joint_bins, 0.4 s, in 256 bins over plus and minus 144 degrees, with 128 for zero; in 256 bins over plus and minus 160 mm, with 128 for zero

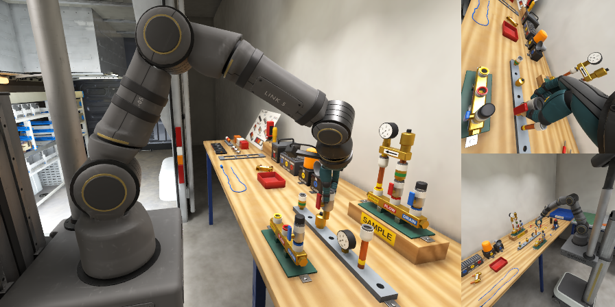R joints -7 20 -18 102 53 47 -88, 524 25 200, 1 0 -100, 70 71 1, 18, tips 12 23 104, 21 53 105, 6 55 105. Torso joints 586. Base. Camera 195 -430 447, 19 94 -27, 98 -20 -1

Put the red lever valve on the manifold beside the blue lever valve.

123 122 132 140 131 118 127 11 128 128 128 128 128 128 128 128 128 128 128 128 128
